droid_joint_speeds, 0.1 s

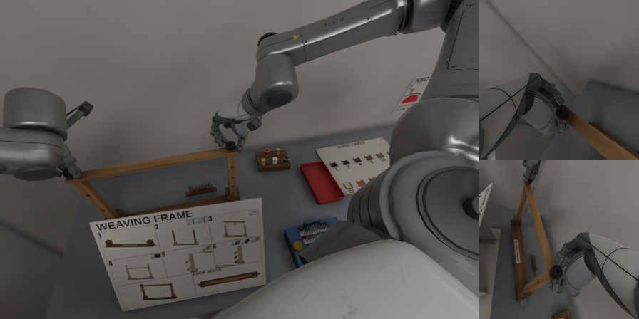R joints 100 90 -108 128 -108 37 -139, 486 -263 315, -1 -1 -100, 89 45 -1, 35, tips 14 25 134, 25 76 135, 6 77 136, -11 43 70. L joints 111 44 -118 119 70 -74 141, 635 129 313, 0 -1 -100, -75 -66 0, 36, tips 14 -25 135, 25 -77 136, 7 -76 136, -11 -43 72. Torso joints 797. Base. Head -34 49. Camera 120 -46 735, 54 -37 -75, -56 -83 0

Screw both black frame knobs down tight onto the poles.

[0.02, 0.02, 0.01, 0.01, 0.03, 0.02, -0.03, 0.66, 0.000, 0.000, 0.000, 0.000, 0.000, 0.000, 0.000, 0.000, 0.000, 0.000, 0.000, 0.000, 0.04, -0.39, 0.17, -0.67, 1.27, -0.57, 0.93, 0.66, 0.000, 0.000, 0.000, 0.000, 0.000, 0.000, 0.000, 0.000, 0.000, 0.000, 0.000, 0.000, -0.010, 0.000, 0.000, 0.00, 0.00, 0.00]
